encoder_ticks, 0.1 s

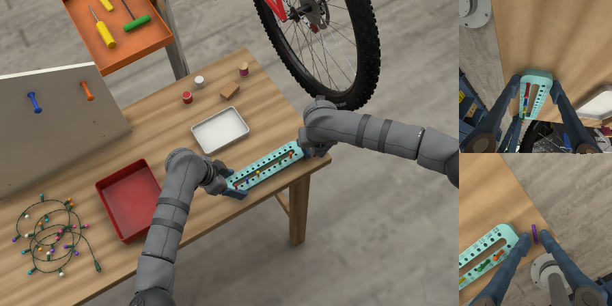R joints 75 10 -90 59 94 -89 89, 678 -53 16, 20 -4 -98, -19 -98 0, 20. L joints 56 35 -57 72 105 -88 157, 646 192 21, 12 -42 -90, 96 27 0, 61. Camera 67 217 1245, 48 -3 -87, -25 -96 -11
2902,2159,1027,2715,3119,1031,3066,20,2681,2445,1403,2862,3245,1048,3832,61

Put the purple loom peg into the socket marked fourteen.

2899,2159,1027,2711,3115,1035,3063,12,2680,2444,1403,2860,3244,1049,3831,27
